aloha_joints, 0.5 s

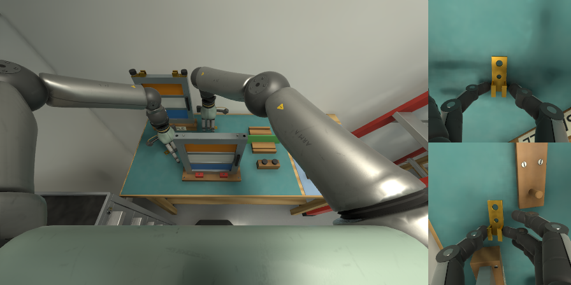R joints 93 -16 -132 37 -63 35 -27, 652 29 57, 0 1 -100, -100 6 0, 18, tips 0 -25 147, 23 26 147, 0 11 142, -23 26 146. L joints 100 33 -127 95 -57 5 12, 540 225 18, 0 -1 -100, 75 66 0, 26, tips 0 23 145, 23 -102 130, 0 -21 147, -23 -101 131. Torso joints 714. Base. Head 0 55. Camera 128 3 647, 57 0 -82, 0 -100 0
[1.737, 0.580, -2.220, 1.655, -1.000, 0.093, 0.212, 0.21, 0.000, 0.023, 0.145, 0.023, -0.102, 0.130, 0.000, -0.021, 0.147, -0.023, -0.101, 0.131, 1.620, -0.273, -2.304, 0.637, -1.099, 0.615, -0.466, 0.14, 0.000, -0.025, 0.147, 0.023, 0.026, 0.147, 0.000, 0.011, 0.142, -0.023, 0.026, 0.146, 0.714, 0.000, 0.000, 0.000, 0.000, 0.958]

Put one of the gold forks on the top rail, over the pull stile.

[1.732, 0.581, -2.222, 1.654, -0.995, 0.093, 0.210, 0.01, 0.000, 0.000, 0.136, 0.023, -0.091, 0.138, 0.000, 0.011, 0.132, -0.023, -0.091, 0.139, 1.909, 0.030, -2.017, 1.285, -1.246, 0.470, -0.282, 0.02, 0.000, -0.011, 0.143, 0.023, 0.026, 0.147, 0.000, 0.003, 0.139, -0.023, 0.026, 0.146, 0.715, 0.000, 0.000, 0.000, 0.000, 0.957]
